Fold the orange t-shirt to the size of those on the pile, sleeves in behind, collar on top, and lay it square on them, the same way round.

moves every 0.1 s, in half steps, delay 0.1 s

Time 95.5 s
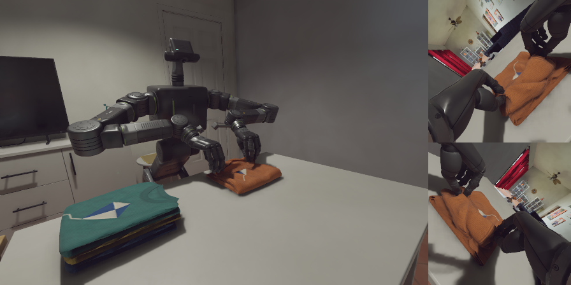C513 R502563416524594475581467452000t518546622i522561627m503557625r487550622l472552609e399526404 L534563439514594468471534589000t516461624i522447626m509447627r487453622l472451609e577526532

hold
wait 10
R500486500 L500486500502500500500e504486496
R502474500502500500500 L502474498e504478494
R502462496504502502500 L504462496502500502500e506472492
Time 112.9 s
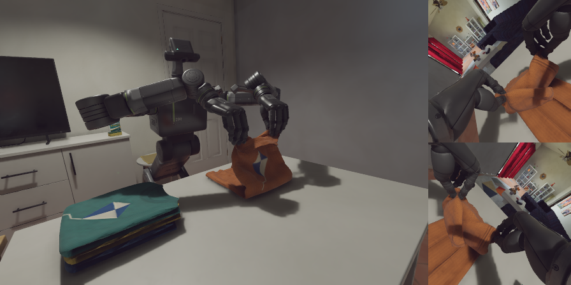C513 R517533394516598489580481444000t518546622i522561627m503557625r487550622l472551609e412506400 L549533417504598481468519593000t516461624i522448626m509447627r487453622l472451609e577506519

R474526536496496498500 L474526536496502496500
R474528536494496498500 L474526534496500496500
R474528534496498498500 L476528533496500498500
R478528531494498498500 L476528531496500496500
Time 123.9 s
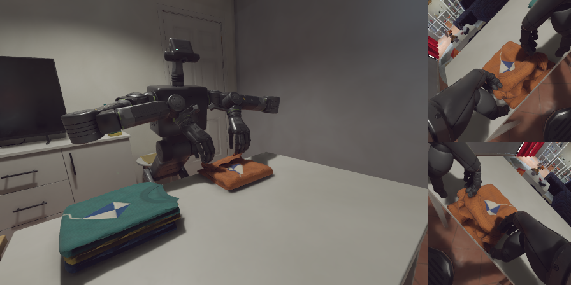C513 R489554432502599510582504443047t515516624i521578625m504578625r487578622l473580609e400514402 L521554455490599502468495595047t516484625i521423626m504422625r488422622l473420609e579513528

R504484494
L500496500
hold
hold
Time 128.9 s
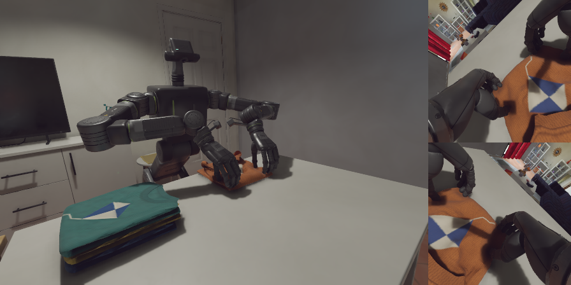C513 R509569403506600504576498435050t515514624i521580625m504580625r487579622l473582609e409522402 L542569427494600496463502593049t515485624i521421626m504421626r488420622l473419609e576522521

R498504502i499500500
L498506502
R498506502i500499500m500499500 Lm500498500
hold
R498506502
R498506502502500500500
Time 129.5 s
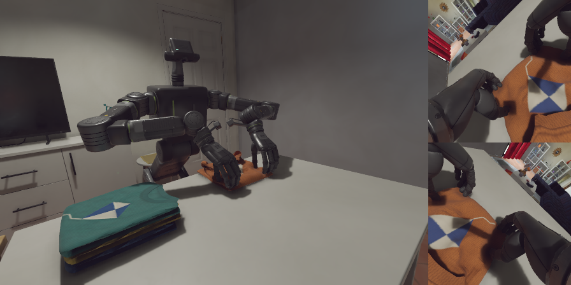C513 R509569403506600504576498435050t515514624i521579625m504579625r487579622l473582609e409522402 L542569427494600495463502593049t515485624i521421626m504421625r488420622l473419609e576522521

L500506502t500502500
Lm501498501
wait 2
Rt500504500i500496500m500496500r500495500l500495500 Lt500496500i500505500m500503500r500505500l500503500
Rt500505500i500495500m500495500 Lt500495500m499504500l500504500
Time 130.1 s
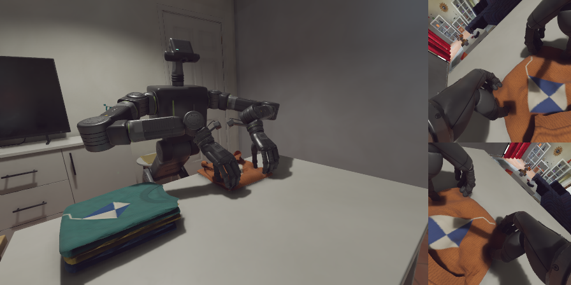C513 R509569403506600504576498435050t515514624i521579625m504579625r487579622l473582609e409522402 L543569427494600495463502593049t515486624i521421625m505421625r488420622l473419609e576522521

Ri500495500r500495500l500495500 L498506502i500505500m499505500r500505500
Rt500505500i500495500m500495500r500494500l500495500 Lt500496500i500506500m500504500r500505500l500504500
R500506502i500495500m500495500r500494500l500495500 Lt500496500m500504500r500505500
Rt500505500i500495500r500494500l500495500 Lt501495500i500506500m500504501r500505500l500504500
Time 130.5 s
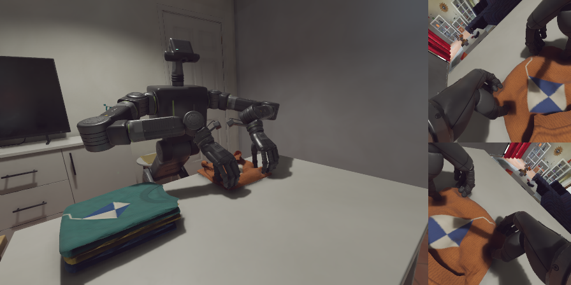C513 R509569403506600505576498435042t515516624i521573625m504573625r487572622l473575609e409522402 L542569427494600495463502593041t514483624i521427626m504426625r488427622l473424609e575522521

Rt500505500i500495500m500495500r500494500l500495500 Li500506500m500504501r500506500l500504500
Rt500506500i500495500m500495500r500494500l500495500 Lt501495500i500506500m500504501r500506500l500504500
Ri500494500m500495500r500494500l500495500 L500508502t500495500i500507500m500505500r500506500l500504500
Rt501507500i500494500m500495500r500494500l500495500 Lt500494500i500507499m500505500r500506500l500505500
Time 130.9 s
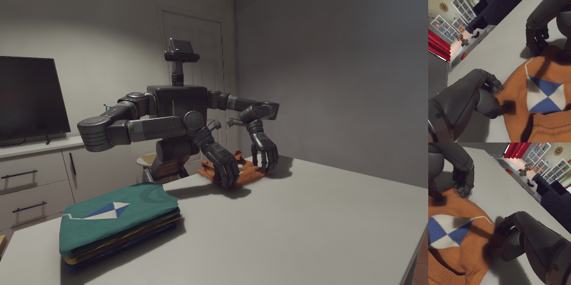C513 R509569403506600505576498435036t514517625i521569626m504568625r487565622l472569609e409522402 L542569427494600495463502593035t515481625i521431626m504430625r488433622l473428609e575522521

Rt501507500i500494500m500495500r500494500l500495500 Lt500494500i500508499m500505500r500506500l500505500
R498506500t500508499i500494499m500495500r500494500l500495500 L500506504t500493499i500508499m500505500r500506500l500505500
Rt500503499i500493499m500495500r500494500l500495500 Lt500493499m500505500r500506500l500506500
Ri500494500m500495500r500494499l500495500 Lt500493499i500506499m500505500r500506499l500506500
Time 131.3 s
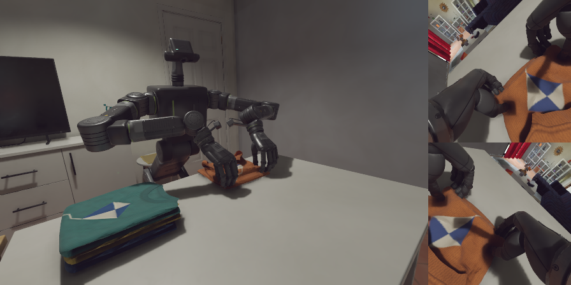C513 R509569403506600505576498436026t515521625i521562626m504562625r487557622l472562609e409522402 L542569427494600495463502593024t515477625i521438626m504437625r487441622l472435610e575522521

Rt500502500i500495500m500495500r500494499l500495500 Lt500494500i500506500m500505500r500506499l500506500
Ri500494500m500495500r500494500l500495500 Lt500494500i499506500m500505500r500506500l500506500
Ri500493499m500494500r500495500l500495500 Lt500498499i499507499m500505500r500505500l500506500
Ri500492499m500494499l500495500 L500508504t500498499i500508499m500505500r500505500l500506500
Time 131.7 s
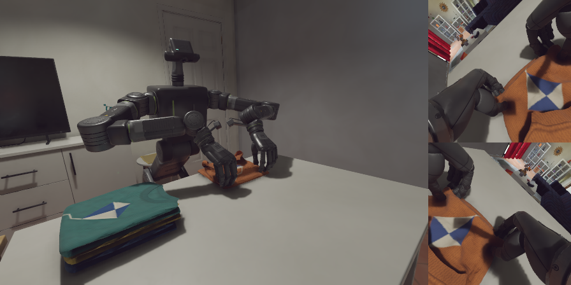C513 R509569403506600505576498436023t515520625i521557626m504557626r487550622l472556609e409522402 L542569427494600495463502593017t515474625i521442626m504442625r487448622l472443610e575522521

Ri500492499m500493499l501495500 Li500508499m500505500r500504500l500506500
Ri500493498m500494499l501496500 Li500508499m500505500l500506500
R496506502i500494498m500494499 L500508504i499507498m500506500
Rt500510499i499497499m500497499 Li499503499m500506500
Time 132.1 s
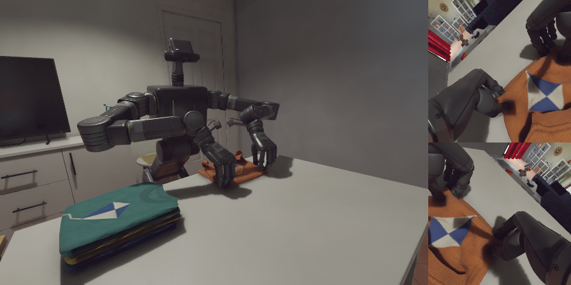C513 R510569403506600504576498435017t515519625i522551626m504552626r487547622l473550609e409522402 L542569426494600495463502593014t515476625i522448626m504446626r487452622l472450610e575522521

Rt501526494i498489496m500495497 Lt501483497i499509497m500504498
Rt503541486i497481491m501490494 L500508506t503467490i498517493m501508495
Rt504545481i497476488m501487493 Lt505455480i497523488m501511493
Lt505457480m501511494
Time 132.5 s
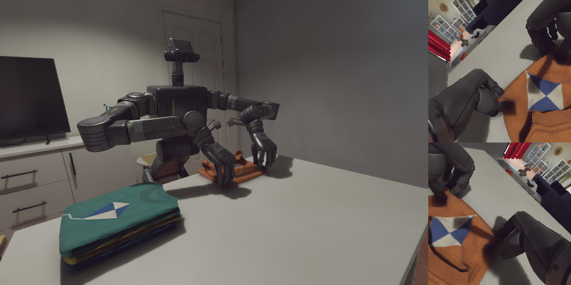C513 R509569403506600505576498436009t516527624i521550626m504551626r487547622l473549609e409522402 L542569427494600495463502593007t516473625i521451625m504449625r487453622l472451610e575522521

Rt504541481i496476487m500486493 Lt504457480i496523488m501511495
R498508500t504541480m498485493 Lm501511495
Rt504542480 Lt504457479m500512494
Rm500485492 Lm498512494
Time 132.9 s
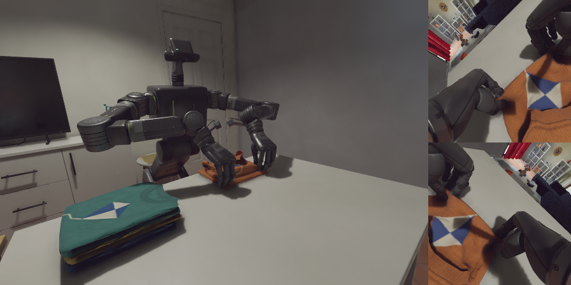C513 R510569403507600504576498435006t516529624i522550626m505551626r487548622l473549609e409523403 L542569427494600496463502593004t516470625i522451625m507451625r487453622l472451610e575522521

Rm500485492 Lt504457479m499513494
hold
hold
Lt504456478
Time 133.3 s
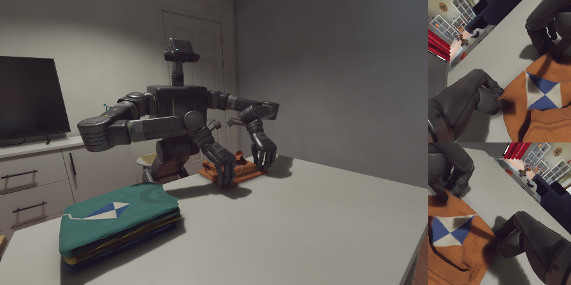C513 R510569403506600504576498436006t516529624i522550626m504550626r487548622l473549609e409523403 L542569427494600496463502593004t516470625i522451625m506451625r487453622l472451610e575522521

R496506500
hold
hold
R496508500 L502506502
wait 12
R496498500 L500500502
R496490500 L500490502
R496480500t504542480 L500480502
R496470502 L500470502
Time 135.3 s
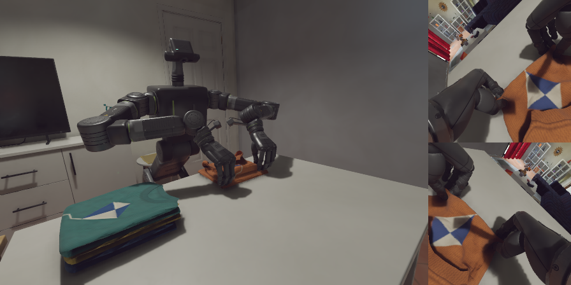C513 R509568403506600505576498436006t516529624i522550626m504550627r487548622l473549609e409522402 L542568427494600496463501593004t516470625i522451625m506451626r487453622l472451610e576522521

R496462502 L500462504m499513493
R498456502 L500456504
R498454502 L500452504
R498450502 L498452502
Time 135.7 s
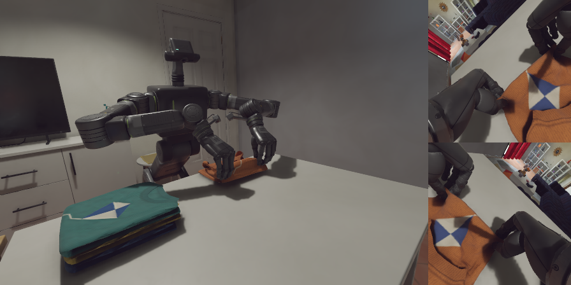C513 R509561403506600504576498435006t516529624i522550626m504550627r487548622l473549609e409518402 L542561427494600496463502593003t516470625i522451625m504451626r487453622l472451610e576518521

R498450502 L500450502
R498446502 L498448502
R496448502 L498446504e502468494
R496446502 L498448504
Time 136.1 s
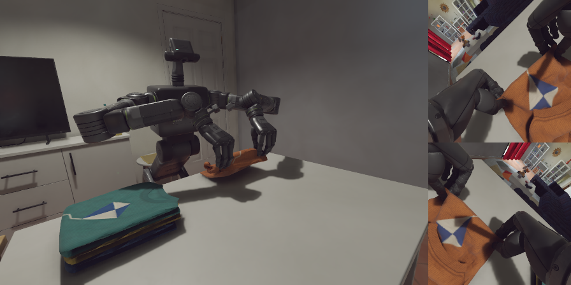C513 R509551404506600504576498435006t516529624i522550626m504550627r487548622l473549609e410513401 L542551427494600496463502593003t516470625i522451625m504451626r487453622l472451610e577513520

R498448502 L498448502
R498450502 L498450502
R498452502 L500452502
R498456502498500502500 L500456502
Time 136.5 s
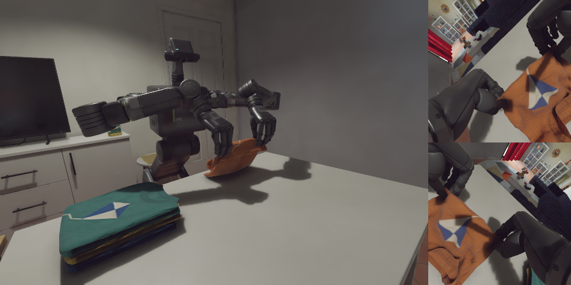C513 R509541404506600504576498435006t516529624i522550626m504550627r487548622l473549609e411509400 L542541427494600496463502593003t516470625i522451625m504451626r487453622l472451610e577508519

R498460502 L500460502502500498500
R498464502 L498464502
R498468500 L498470502
R498474502 L498476504
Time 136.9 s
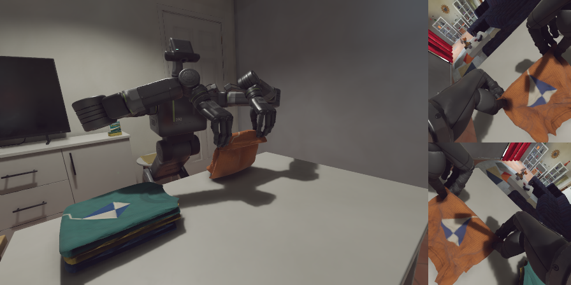C513 R508534404505600504576498436006t516529624i522550626m504550627r487548622l473549609e412505400 L542534428495600497463501593003t516470625i522451625m504451626r487453622l472451610e577505517

L500484502
R498492502
L500498502
R498498500
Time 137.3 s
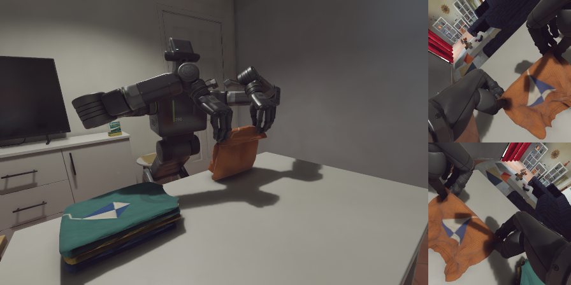C513 R508532404505600504576498435006t516529624i522550626m504550627r487548622l473549609e412504400 L542532428495600497463501593003t516470625i522451625m504451626r487453622l472451610e576504517

hold
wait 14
R498492502 L500492502
R498478502e498484504 L498478502e494500498
R498460502500500498500e497464510 L498460504498500500500e486496499
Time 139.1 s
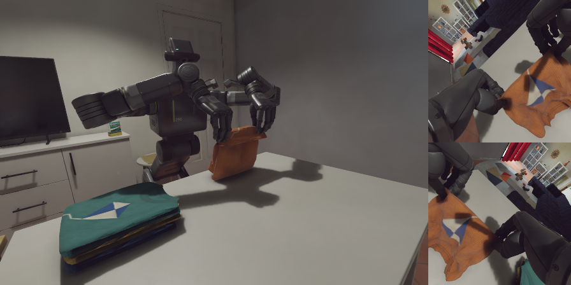C513 R508531404505600504576498435006t516529624i522550626m504550627r487548622l473549609e412503400 L542531428495600497463501593003t516470625i522451625m504451626r487453622l472451610e576504517

R496444504498500498500e495448514 L496446504e480486499
R496438504e497444514 L498438504e480478497
R498446502e499448514 L498444502e480476497
R500450500e499450514 L500450502e482472499
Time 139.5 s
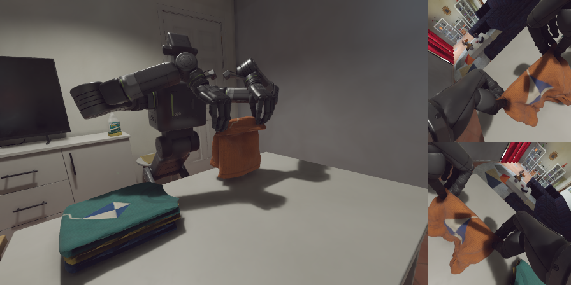C513 R508520404506600503576497436006t516529624i522550626m504550627r487548622l473549609e411493403 L542520428495600496463502593003t516470625i522451625m504451626r487453622l472451610e573500517

R500456500e499452512 L500456500e482470501
R500452502e499450512 L502454502e484468501
R498456502e499452512 L500456502e484470501
R498454502e499452510 L500454502e484468501
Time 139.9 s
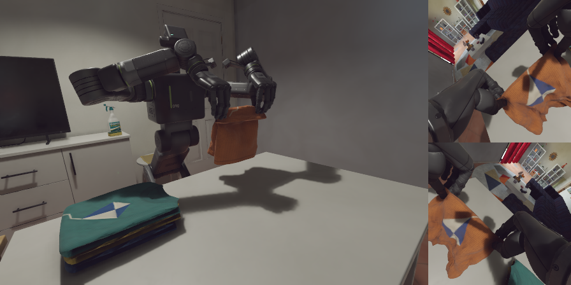C513 R508512404506600503576497436006t516529624i522550626m504550627r487548622l473549609e410483405 L542512428495600496463502593003t516470625i522451625m504451626r487453622l472451610e569494517

R498458500e499454510 L500456502e484468501
R500456500e499452510 L500456502e484470499
R500458500e501452510 L500458500e482472497
R500462500502500500500e498454508 L500462500e482476497
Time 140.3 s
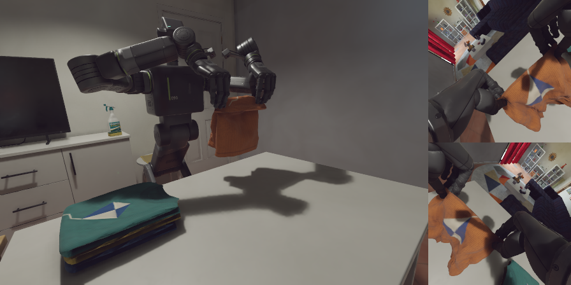C513 R508504404506600503576497435006t516529624i522550626m504550627r487548622l473549609e410476407 L542504428495600496463502593003t516470625i522451625m504451626r487453622l472451610e567489517

R498474500e498464508 L500474502e484486497
L500488502e486502495
Le492508494
hold
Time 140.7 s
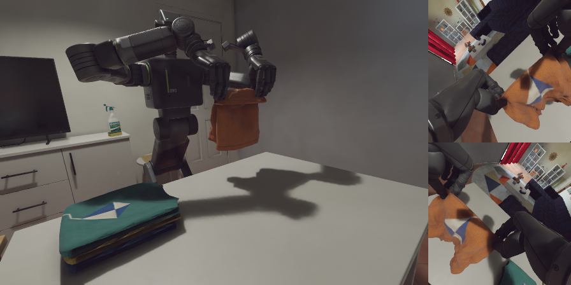C513 R508500404506600504576498435006t516529624i522550626m504550627r487548622l473549609e409469408 L542500428495600496463502593003t516470625i522451625m504451626r487453622l472451610e564487517

hold
L500494504500500500500
hold
hold
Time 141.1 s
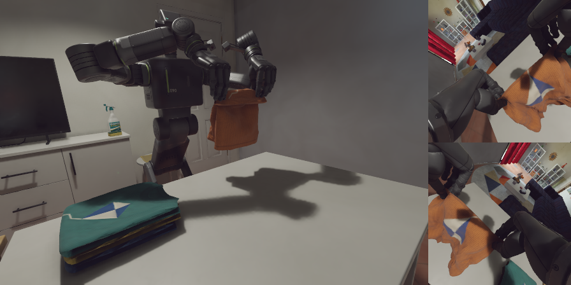C513 R508500404506600504576498435006t516529624i522550626m504550627r487548622l473549609e409469408 L542500428495600496463502593003t516470625i522451625m504451626r487453622l472451610e564487517

R500496500500500502500
hold
hold
hold
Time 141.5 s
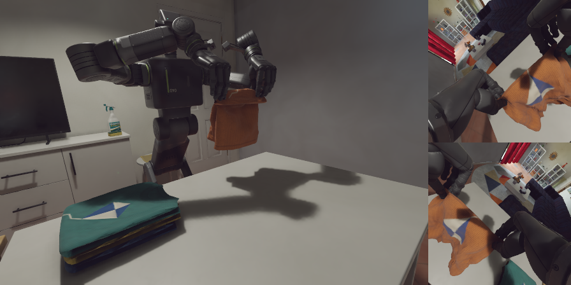C513 R508499404505600504576498435006t516529624i522550626m504550627r487548622l473549609e410469408 L542500428495600496463502593003t516470625i522451625m504451626r487453622l472451610e564487517

L498496502
hold
hold
hold
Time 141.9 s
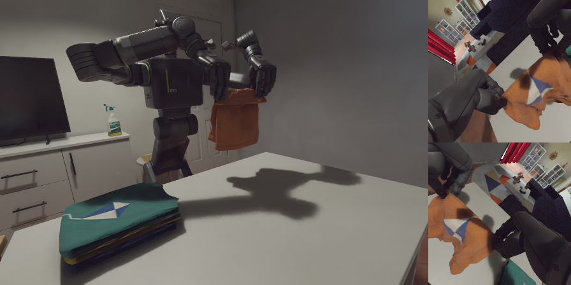C513 R508499404505600504576498435006t516529624i522550626m504550627r487548622l473549609e410469408 L542499428495600496463502593003t516470625i522451625m504451626r487453622l472451610e564487517

hold
hold
hold
hold
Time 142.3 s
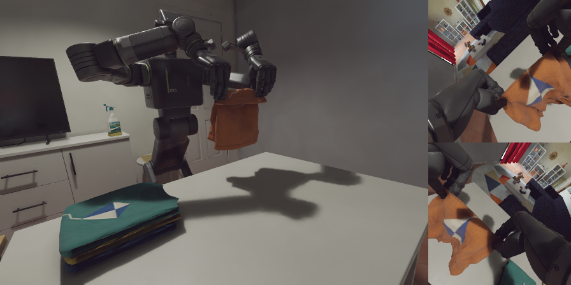C513 R508499404505600504576498435006t516529624i522550626m504550627r487548622l473549609e410469408 L542499428495600496463502593003t516470625i522451625m504451626r487453622l472451610e564487517

hold
hold
hold
hold
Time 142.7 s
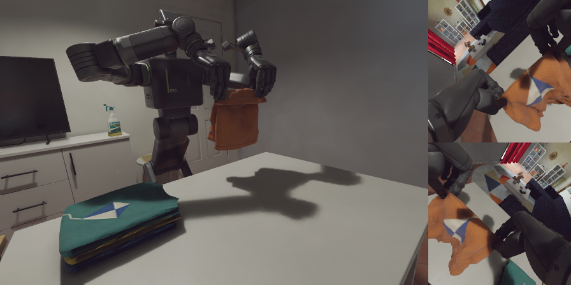C513 R508499404505600504576498435006t516529624i522550626m504550627r487548622l473549609e410469408 L542499428495600496463502593003t516470625i522451625m504451626r487453622l472451610e564487517

B500500499
B502501493
B505502484
R498498502 B508503473
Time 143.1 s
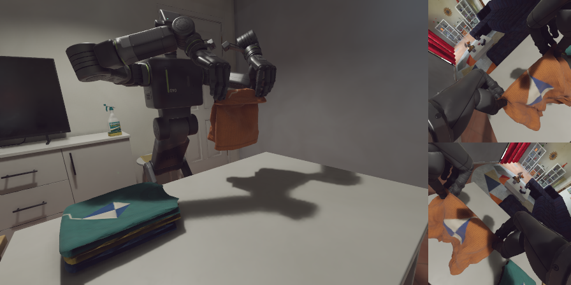C513 R508499403506600504576498435006t516529624i522550626m504550627r487548622l473549609e409469408 L541499427495600496463502593003t516470625i522451625m504451626r487453622l472451610e564487516

B511504462
Rt505542480 B514505452
B517506443
B520506436
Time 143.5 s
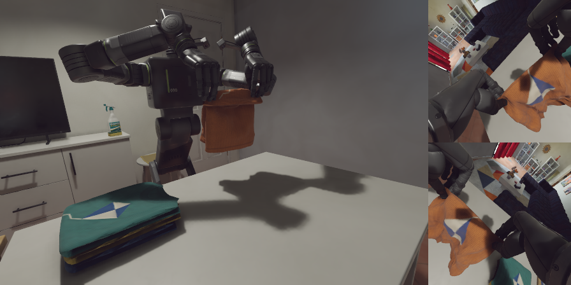C513 R497499394506600503568498426006t515530624i522550626m504551627r487548622l473549609e398469411 L533499413494600497475502597003t516469625i522451625m504451626r487453622l472451610e566487496

B522507430
B523507424
B524507419
B526508415
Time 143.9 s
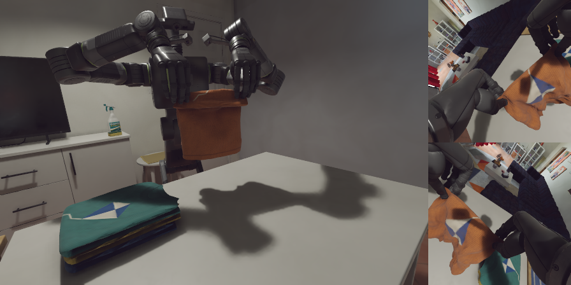C513 R480500382506600502554498416006t515530624i522550626m504551627r487548622l473549609e387469416 L519500395494600498492501600003t517469625i522450625m504452626r487453622l472451610e566487474

Rt506542480 B526508414
B526508414
Lt503457478 B525507416
B525508418
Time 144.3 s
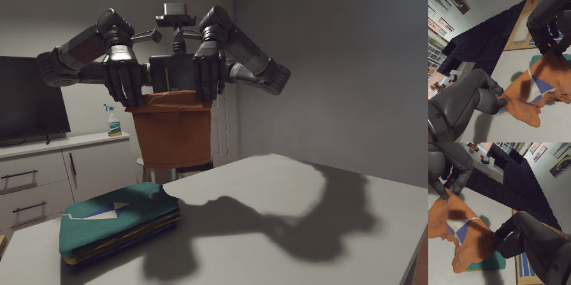C513 R449500371507600500529498404006t513530624i522550625m504551627r487548622l473549609e366469430 L490500373494600500519501598003t518469625i522450626m504452626r487453622l472451610e555487432

B524507422
B522507428
B519506434
B517506442
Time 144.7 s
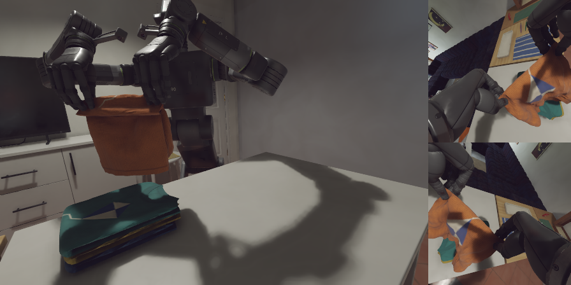C513 R423500368507600499508498400006t512530624i522550625m504551627r487548622l473549609e355469443 L463499361494600501540501592002t519469625i522450626m504452626r487453622l472451610e540487405

R500496504 B515505451
B512504460
B509503469
B506502480
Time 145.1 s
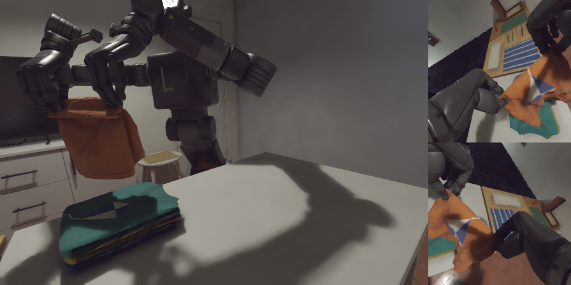C513 R406499369507600498494498400006t511530624i522549625m504551627r487549622l473549609e350469452 L445499357494600502552501585002t519469625i522450626m504453626r487453622l472451610e529487392

B503501491
hold
hold
hold
